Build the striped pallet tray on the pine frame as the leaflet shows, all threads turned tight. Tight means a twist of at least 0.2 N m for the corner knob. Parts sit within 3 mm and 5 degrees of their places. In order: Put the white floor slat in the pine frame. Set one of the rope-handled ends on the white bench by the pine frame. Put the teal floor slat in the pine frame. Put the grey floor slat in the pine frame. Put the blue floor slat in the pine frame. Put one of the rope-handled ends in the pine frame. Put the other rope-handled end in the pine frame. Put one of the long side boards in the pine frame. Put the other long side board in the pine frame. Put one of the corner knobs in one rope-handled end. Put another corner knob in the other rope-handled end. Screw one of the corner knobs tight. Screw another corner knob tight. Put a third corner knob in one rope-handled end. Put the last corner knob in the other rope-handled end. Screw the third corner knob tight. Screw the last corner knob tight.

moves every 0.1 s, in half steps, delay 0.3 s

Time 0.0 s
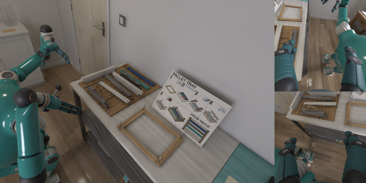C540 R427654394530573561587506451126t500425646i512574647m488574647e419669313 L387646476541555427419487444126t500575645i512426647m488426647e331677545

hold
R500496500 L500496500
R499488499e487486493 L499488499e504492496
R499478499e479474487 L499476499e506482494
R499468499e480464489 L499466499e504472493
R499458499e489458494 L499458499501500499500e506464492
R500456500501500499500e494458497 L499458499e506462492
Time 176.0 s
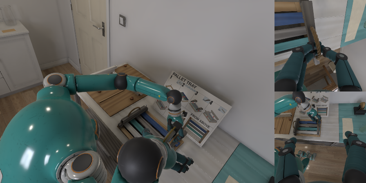C540 R531605314541573554576506435126t500425646i512574647m488574647e490612229 L569676368522591466550459423000t500503644i512495645m488497646e494636427

hold
L499500501
hold
L500504503
L501506501
L500506500
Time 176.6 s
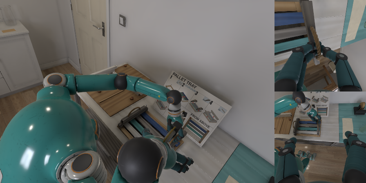C540 R531605314541573554576506435126t500425646i512574647m488574647e490612229 L569676368522591466550459423000t500503644i512495645m488497646e493637427

L499506499
L500504500
hold
hold
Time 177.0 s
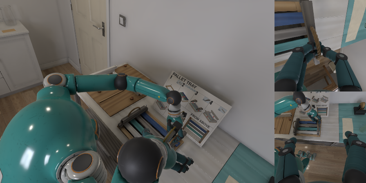C540 R531605314541573554576506435126t500425646i512574647m488574647e490612229 L569677368522591466550459423000t500503644i512495645m488497646e493637427

hold
hold
L500522500
L500540500
L500530500
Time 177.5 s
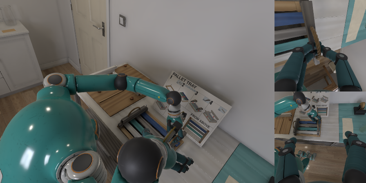C540 R531605314541573554576506435126t500425646i512574647m488574647e490612229 L569678368522591466550459423000t500503644i512495645m488497646e493637427

hold
L500500500
hold
hold
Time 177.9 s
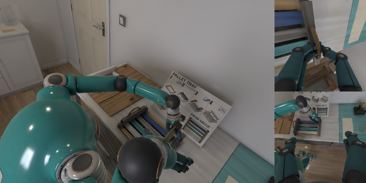C540 R531605314541573554576506435126t500425646i512574647m488574647e490612229 L569684368522591466550459423000t500503644i512495645m488497646e493641428

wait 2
L500510500
L500520500
L499524499
L499524499
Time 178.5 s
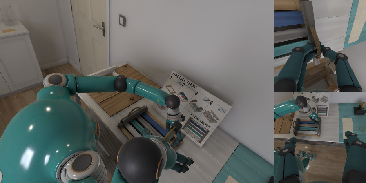C540 R531605314541573554576506435126t500425646i512574647m488574647e490612229 L569684368522591466550459423000t500503644i512495645m488497646e493641428

L500522500
L500518500
hold
hold
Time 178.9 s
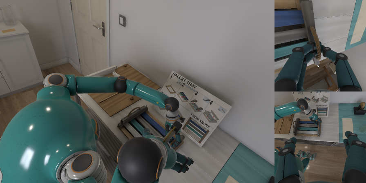C540 R531605314541573554576506435126t500425646i512574647m488574647e490612229 L569689368522591466550459423000t500503644i512495645m488497646e493643428

L500500500m500507497
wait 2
Lt500496498i500503499m500505498
Lt500506501i500494501m500494500
Lt500518502i500484502m500483501
Lt500518501i500483501m500484500
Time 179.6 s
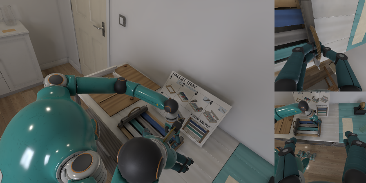C540 R531605314541573554576506435126t500425646i512574647m488574647e490612229 L569691368522591466550459423000t500503644i512495645m488497646e493645428

Lt500517501i500485501m500483501
hold
hold
hold
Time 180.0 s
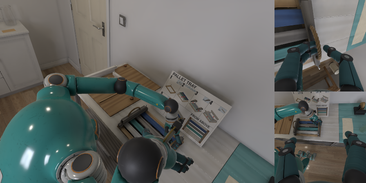C540 R531605314541573554576506435126t500425646i512574647m488574647e490612229 L569691368522591466550459423019t500519645i512482646m488484646e493645428

hold
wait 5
L497490503
L493470510
L489448520500498500500
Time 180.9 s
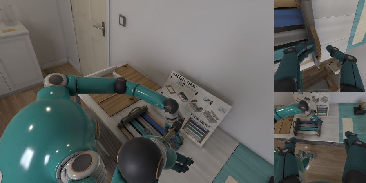C540 R531605314541573554576506435126t500425646i512574647m488574647e490612229 L569691368522591466550459423032t500525645i512476647m488476647e493645428

L484432530503494500500
L476438544506486497500
L466462562510476496500
L458484575511470494500
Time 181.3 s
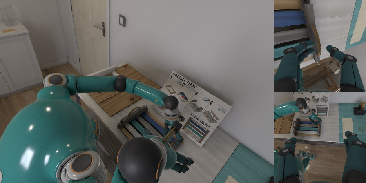C540 R531605314541573554576506435126t500425646i512574647m488574647e490612229 L568685370523591466550459424032t500525645i512476647m488476647e492642431

L455492580513468493500
L455494580511468492500
L457494582510466493500
L455494583509466494500
